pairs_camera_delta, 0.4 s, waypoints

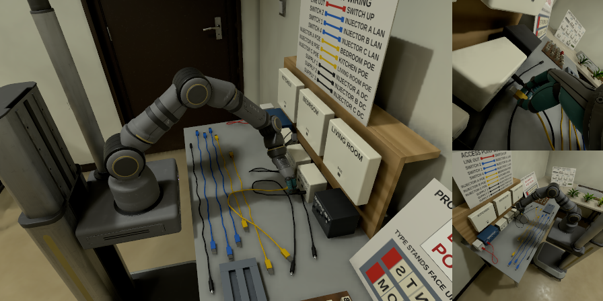R 214 123 951, 21 78 59, 17 56 -81, 10, tips 14 28 104, 20 51 105, 5 51 105. Base. Camera 1455, -7 -81 -58

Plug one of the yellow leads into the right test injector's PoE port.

position x=+8 y=-2 z=+1 rotation rx=+0.4 ry=-0.2 rz=+0.2 grip=-10 thumb thumb_x=+1 thumb_y=+9 thumb_z=-3 index index_x=-1 index_y=-4 index_z=-1 middle middle_x=+1 middle_y=-3 middle_z=-1 | base forward=+0 left=+0 turn_left=+0.0
